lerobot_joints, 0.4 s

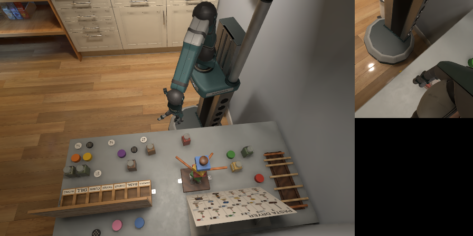R joints -48 21 115 46 -128, 376 300 200, 59 -6 -81, -81 4 -59, 96, tips 15 -13 123, 21 101 126, 4 106 125. Torso joints 696. Base. Camera 514 808 1115, -18 -48 -86, -95 30 3
{"j1.pos": -48.2, "j2.pos": 20.9, "j3.pos": 114.7, "j4.pos": 45.8, "j5.pos": -128.0, "grip.pos": 100, "thumb_x.pos": 15.4, "thumb_y.pos": -12.5, "thumb_z.pos": 122.9, "index_x.pos": 21.1, "index_y.pos": 101.2, "index_z.pos": 125.6, "middle_x.pos": 4.3, "middle_y.pos": 106.3, "middle_z.pos": 125.4, "t1.pos": 695.6, "forward.pos": 0.0, "left.pos": 0.0, "turn_left.pos": 0.0}

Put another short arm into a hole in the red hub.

{"j1.pos": -48.3, "j2.pos": 21.0, "j3.pos": 114.7, "j4.pos": 45.8, "j5.pos": -127.9, "grip.pos": 100, "thumb_x.pos": 15.7, "thumb_y.pos": -12.0, "thumb_z.pos": 123.4, "index_x.pos": 21.4, "index_y.pos": 105.4, "index_z.pos": 123.9, "middle_x.pos": 4.4, "middle_y.pos": 106.8, "middle_z.pos": 125.4, "t1.pos": 695.6, "forward.pos": 0.0, "left.pos": 0.0, "turn_left.pos": 11.4}
